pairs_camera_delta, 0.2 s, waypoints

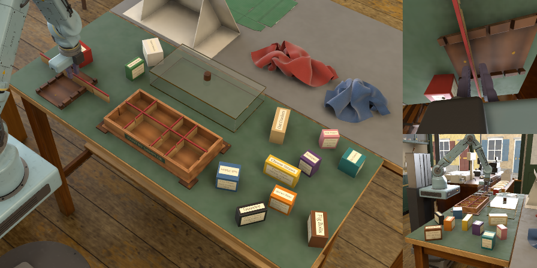R -416 -207 1685, -3 65 76, -61 59 -53, 16. Base. Camera 1219, 3 -64 -76

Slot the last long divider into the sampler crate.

position x=-3 y=+10 z=+9 rotation rx=-0.1 ry=-0.1 rz=+0.1
